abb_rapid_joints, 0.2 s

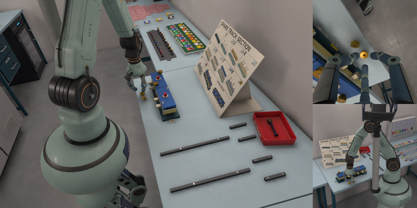R joints -55 24 131 -11 22 -52, 201 301 52, 0 0 -100, -44 90 0, 32, tips 0 -24 147, 21 12 146, -21 12 147. Torso joints 308. Base. Camera 179 -620 677, 7 77 -63, 97 -20 -13
MoveAbsJ [-54.6,24.5,130.8,-11.0,22.0,-51.7], vmax, fine, tool0;
g_MoveTo 31.6;
Set_thumb [0.0,-23.7,146.6];
Set_index [20.7,11.7,146.3];
Set_middle [-20.6,12.2,146.9];
Set_torso [308.1];
Set_base [0.0,0.0,0.0];

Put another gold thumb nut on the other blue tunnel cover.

MoveAbsJ [-54.4,25.2,130.3,-11.1,21.8,-55.0], vmax, fine, tool0;
g_MoveTo 31.1;
Set_thumb [0.0,-22.9,146.6];
Set_index [20.7,11.6,146.6];
Set_middle [-20.5,12.2,146.9];
Set_base [-0.2,0.0,0.0];
